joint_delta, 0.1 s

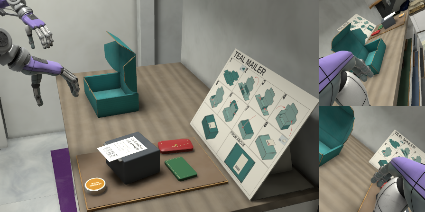R joints 55 100 -24 131 68 -46 42, 464 -322 194, 17 2 -98, 98 13 17, 82, tips 15 -2 125, 21 96 126, 4 95 126, -12 96 122. L joints 62 98 -38 117 130 -44 -52, 427 299 164, 12 -17 -98, -56 80 -21, 79, tips 15 0 124, 21 -94 125, 4 -94 125, -12 -95 121. Torso joints 378. Base. Camera 452 -1326 633, 27 86 -44, 95 -30 0

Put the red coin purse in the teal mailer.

R495488507491502492490501t500500500i500500500m500500500r500500500 L496487510495483492515501t500500500i500500501m500501500r500500500 B507497506
